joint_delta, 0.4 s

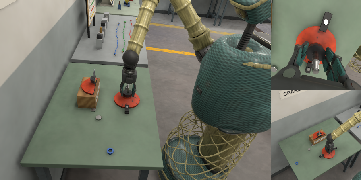R joints 145 18 27 124 -49 -39 153, 593 -110 64, 0 0 -100, -99 13 0, 54. Torso joints 531. Base. Camera 788 780 790, -21 -76 -61, -98 19 9

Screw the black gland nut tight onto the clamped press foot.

R502498498501503503507510 B500500500
